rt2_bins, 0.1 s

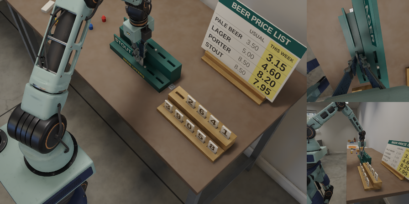R 519 184 74, 0 0 -100, 100 -1 0, 12. Base. Camera -56 -502 1145, 37 39 -84, 74 -67 1

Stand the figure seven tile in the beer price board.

0 128 128 128 128 128 128 218 128 128 128
